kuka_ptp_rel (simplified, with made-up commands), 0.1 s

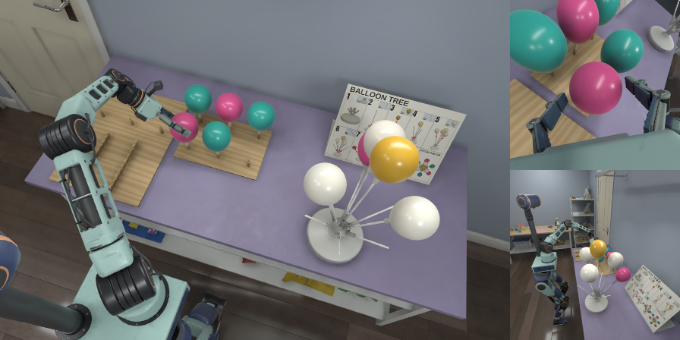R joints -45 57 -26 71 -21 67 73, 612 128 157, 17 -65 -74, -61 -66 44, 124. Torso joints 377. Base. Camera -66 -295 1225, 48 10 -87, 28 -96 5

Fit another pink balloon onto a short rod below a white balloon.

PTP_REL {A1 0.12, A2 0.17, A3 -0.01, A4 0.09, A5 -0.01, A6 -0.29, A7 0.04}
GRIP(125.0)
